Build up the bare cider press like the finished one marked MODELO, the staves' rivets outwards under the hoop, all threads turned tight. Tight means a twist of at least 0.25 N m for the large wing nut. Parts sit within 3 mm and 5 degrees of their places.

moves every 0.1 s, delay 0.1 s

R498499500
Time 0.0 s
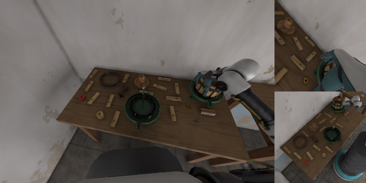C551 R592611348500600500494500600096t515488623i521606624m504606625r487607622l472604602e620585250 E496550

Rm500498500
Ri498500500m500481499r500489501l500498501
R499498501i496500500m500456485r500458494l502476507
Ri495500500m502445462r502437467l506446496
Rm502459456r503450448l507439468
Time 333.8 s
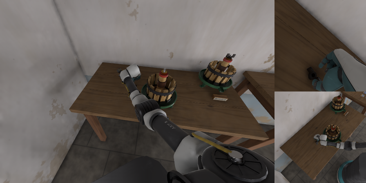C547 R499649414500600500512500599019t515523624i515571625m506544573r490540565l479539559e515599312 E474543

R500513498
R499508498
Rt500499500
R499499499
hold
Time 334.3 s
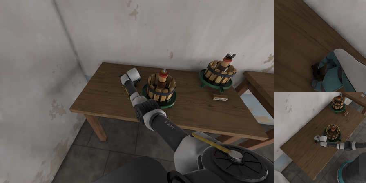C547 R498654414500600500512500599025t515520624i515574625m506544574r490540566l479539560e515599312 E474543

hold
Rt500505500i500496500
hold
R501498498i500496500
Rt500504500i500496500
Ri500496500
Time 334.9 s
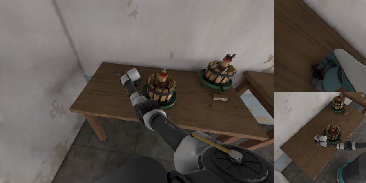C547 R499654414500600500512500599017t515525624i515570625m506544574r490540566l479539560e515599312 E474543

Rt500503500i500496500
Rt500504500i500496500
Rt500504500i500496500
Rt500504500i500496500
Rt500499500i500496500
Rt500503499i500497499m500500499l500500499
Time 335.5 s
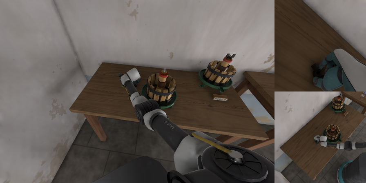C547 R499654414500600500512500599011t515528625i515565626m506544574r490540566l479539560e515599312 E474543

Rt501508498i501493498m500500497r500500498l500500498
Rt501513497i501490497r500500497l501500497
Rm500500497r500500497
Ri501489497m500500497r500500497l501501497
Rm500500497r500500497
Rm500500497r500500497l500500498
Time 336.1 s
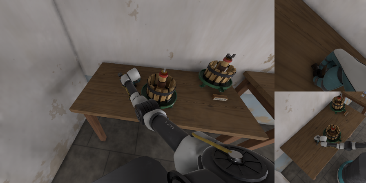C547 R499654414500600500512500599009t515530624i515564625m506544570r490540562l479540556e515599312 E474543

Rm500500497r500500497l500500498
R500495499
R500490499m500500497r500501497l500501498
R499479498500501500500
R498465497500503499500m500500497l500501498
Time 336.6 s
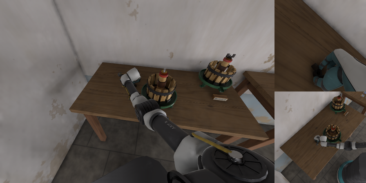C547 R499653414500600500512500599009t515530624i515564625m507544566r490541558l479540553e515599311 E474543

R497452496499505499500m500501498r499501499
R496440496499508498500
R497433496499509499500
R497428497500509499500t500511497r500502499l500501499
R500428497500508500500
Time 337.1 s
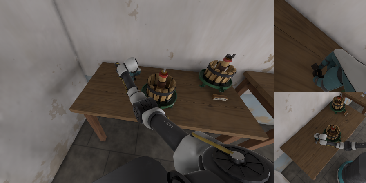C547 R498629413502600499523501597010t515530624i515564625m507545563r490542557l478541551e512594313 E474543

R501428496500507501500
R503429495500506502500
R503428495500505503500
R504430494500504503500
R505432493500503503500
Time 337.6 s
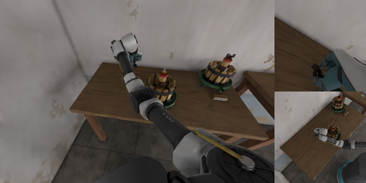C547 R499596412499600499533501594010t515530624i515564625m507545563r490543556l478542550e509580319 E474543

R505444493500502503500
R504458494
R502474496
hold
R499495498
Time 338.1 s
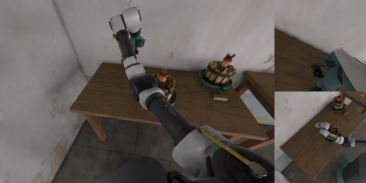C547 R500575410495600499535502594010t515530624i515564625m507545563r490543556l478542550e509570322 E474543

hold
hold
hold
B495497500
B487492500
R502497497500500501500 B478487500
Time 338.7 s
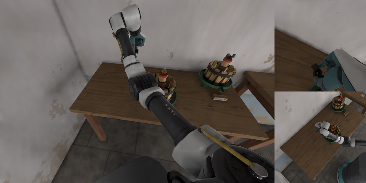C547 R501575409496600499535502594010t515530624i515564625m507545563r490543556l478542550e511571320 E474543

B470482500
B463478500
B457474500
B454472500
B452471500
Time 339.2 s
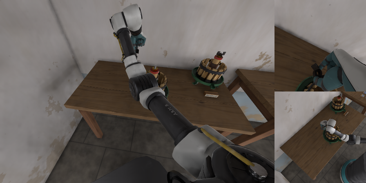C547 R501575409495600499535503594010t515530624i515564625m507545563r490543556l478542550e512571320 E474543

B453472500
B456474500
B461477500
B467480500
B474484500
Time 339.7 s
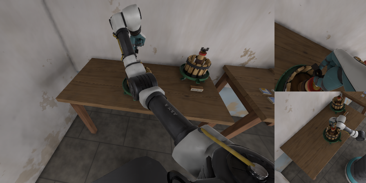C547 R500575410495600499535503594010t515530624i515564625m507545563r490543556l478542550e509570322 E474543

B483489500
hold
hold
hold
R498499500
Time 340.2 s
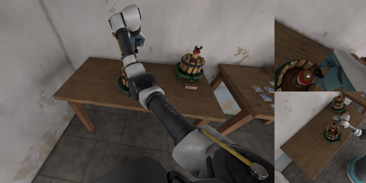C547 R500575410495600499535503594010t515530624i515564625m507545563r490543556l478542550e508570322 E474543

hold
hold
hold
hold
hold
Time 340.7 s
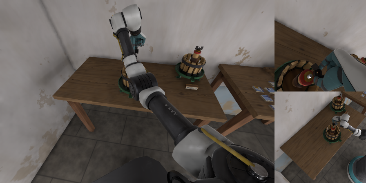C547 R500575410495600499535503594010t515530624i515564625m507545563r490543556l478542550e509571322 E474543

hold
hold
hold
R500500498500507499500
R499503498501515497500
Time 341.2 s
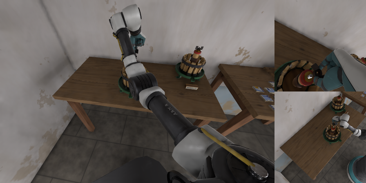C547 R501575410495600499537503593010t515530624i515564625m507545563r490543556l478542550e508570322 E474543

R497507498501522496500
R497509498501523496500
R499508498501517497500
R500507498501509498500
hold
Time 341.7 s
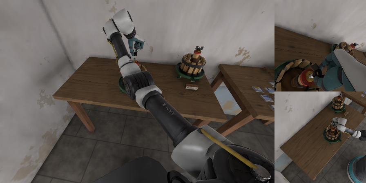C547 R500579410500600501562499579010t515530624i515564625m507545563r490543556l478542550e505568321 E474543

hold
hold
hold
R499500497502500502500
R499503497503500503500
R500505497503500504500
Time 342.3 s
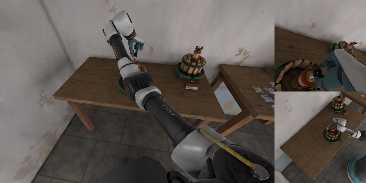C547 R500581409498600503562499578010t515530624i515564625m507545563r490543556l478542550e505571320 E474543

R500505498503500503500
R500506498
R500506498
R499505498
R499503498
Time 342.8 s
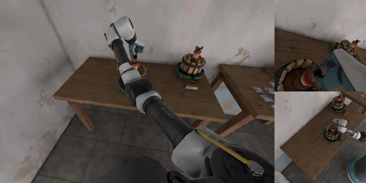C547 R500584409496600506562498578010t515530624i515564625m507545563r490543556l478542550e506575319 E474543

hold
R500499498
hold
hold
R500500499
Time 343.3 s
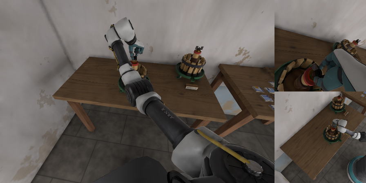C547 R500585409496600506562498578010t515530624i515564625m507545563r490543556l478542550e506576319 E474543

R500502499
R500504499500500501500t502511497
R500503499
R500501499
hold
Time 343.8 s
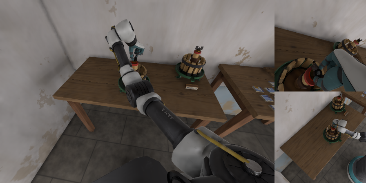C547 R500587410495600506562499578010t515530624i515564625m507545563r490543556l478542550e506577319 E474543

hold
R500499499
hold
hold
R499500499
hold
hold
R500498499
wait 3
Rt501510498i501492498
R499499499t500504499i500497499
R499500499t500499500i500501500
Rt500497500i500503500
